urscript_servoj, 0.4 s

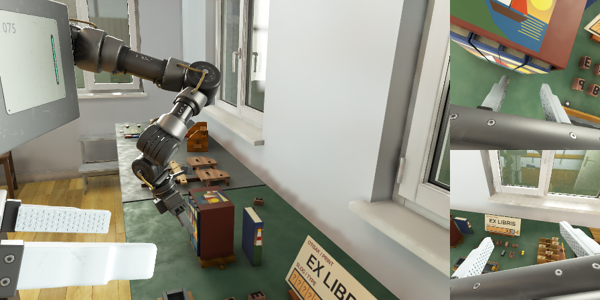R joints -25 49 57 137 -61 4 -115, 409 -426 469, 84 46 -30, 53 -81 24, 110. L joints 77 8 -133 119 -73 -54 57, 399 170 134, 43 8 -90, 43 -89 13, 52. Torso joints 864. Camera 494 -650 611, 1 96 -29, 100 -1 2
servoj([-0.4342, 0.8576, 0.9987, 2.3851, -1.0663, 0.0724, -2.0101]) # right
rq_move(0) # right
servoj([1.3473, 0.1351, -2.3213, 2.0753, -1.2817, -0.9377, 0.9888]) # left
rq_move(134) # left
set_torso([0.864])

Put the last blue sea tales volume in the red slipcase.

servoj([-0.4349, 0.8582, 1.0011, 2.3825, -1.0669, 0.0755, -2.0105]) # right
servoj([1.3455, 0.1626, -2.1665, 1.9495, -1.1515, -0.8869, 1.1545]) # left
